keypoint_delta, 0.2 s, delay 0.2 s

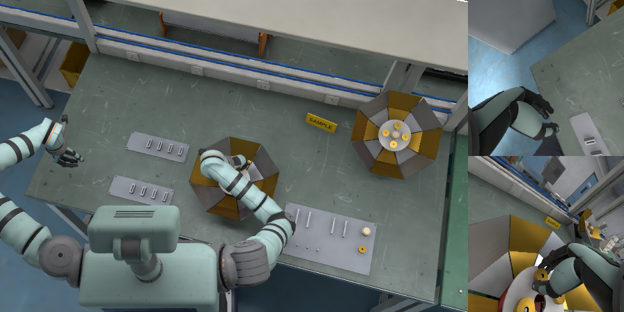R -13 1607 675, -2 100 0, 88 1 48, 19, tips 13 22 105, 20 53 105, 5 54 105. L -543 1501 662, 59 80 -1, 80 -59 15, 16, tips 13 -25 105, 20 -54 105, 6 -54 106. Base. Camera 1718, -1 91 41, 100 1 0

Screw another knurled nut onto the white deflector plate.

R499501499499500498509499504t501497500i500505500m500502500 L499501501504496500497502499t500500500i500501500m500500500 B500500500
